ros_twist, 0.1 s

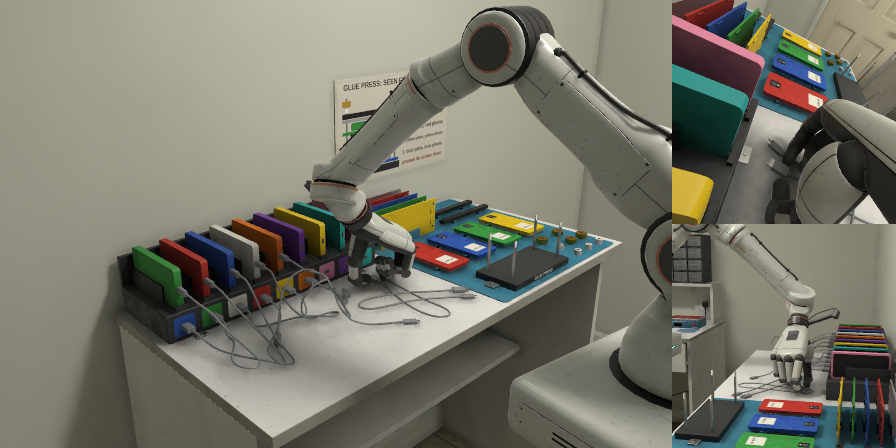R 698 18 -1, 15 1 -99, -5 -100 -2, 10, tips 24 44 155, 25 89 157, 9 62 105, -14 57 94, -30 56 85. Base. Camera -287 748 572, 79 -51 -34, -55 -84 -2

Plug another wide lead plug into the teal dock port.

twist: {linear: {x: 0.000, y: 0.000, z: 0.000}, angular: {x: 0.00, y: 0.00, z: 0.00}}
gripper: {position: 0.011}
thumb: {thumb_x: 0.000, thumb_y: 0.000, thumb_z: 0.000}
index: {index_x: 0.000, index_y: 0.000, index_z: 0.000}
middle: {middle_x: 0.000, middle_y: 0.000, middle_z: 0.000}
ring: {ring_x: 0.000, ring_y: 0.000, ring_z: 0.000}
little: {little_x: 0.000, little_y: 0.000, little_z: 0.000}
cmd_vel: {linear: {x: 0.000, y: 0.000}, angular: {z: 0.00}}
